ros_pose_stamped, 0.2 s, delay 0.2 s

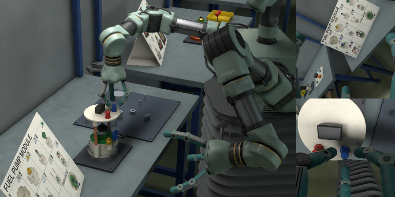R 546 -76 223, 0 1 -100, -78 -63 0, 35, tips 0 -26 146, 22 13 146, -22 12 147. L 388 481 331, 82 -43 -37, -56 -72 -41, 142, tips 0 82 147, 71 -41 147, -71 -41 147. Base. Camera 575 1543 1062, -9 -89 -46, -100 9 2
right_pose: {position: {x: 0.5455, y: -0.0757, z: 0.2227}, orientation: {x: -0.902, y: 0.431, z: 0.003, w: 0.002}}
right_gripper: {position: 0.0351}
right_thumb: {thumb_x: 0.0000, thumb_y: -0.0260, thumb_z: 0.1461}
right_index: {index_x: 0.0219, index_y: 0.0126, index_z: 0.1463}
right_middle: {middle_x: -0.0221, middle_y: 0.0124, middle_z: 0.1466}
left_pose: {position: {x: 0.3877, y: 0.4805, z: 0.3309}, orientation: {x: 0.738, y: -0.374, z: 0.561, w: 0.009}}
left_gripper: {position: 0.1421}
left_thumb: {thumb_x: 0.0000, thumb_y: 0.0820, thumb_z: 0.1466}
left_index: {index_x: 0.0711, index_y: -0.0411, index_z: 0.1465}
left_middle: {middle_x: -0.0711, middle_y: -0.0411, middle_z: 0.1465}
base: {forward: 0.0000, left: 0.0000, turn_left: 0.000}

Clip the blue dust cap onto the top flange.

right_pose: {position: {x: 0.5232, y: -0.1055, z: 0.2649}, orientation: {x: -0.899, y: 0.429, z: -0.070, w: 0.053}}
right_gripper: {position: 0.0695}
right_thumb: {thumb_x: 0.0000, thumb_y: -0.0428, thumb_z: 0.1460}
right_index: {index_x: 0.0371, index_y: 0.0218, index_z: 0.1463}
right_middle: {middle_x: -0.0376, middle_y: 0.0218, middle_z: 0.1466}
left_pose: {position: {x: 0.3874, y: 0.4806, z: 0.3310}, orientation: {x: 0.738, y: -0.374, z: 0.561, w: 0.009}}
base: {forward: 0.0000, left: 0.0002, turn_left: 0.000}
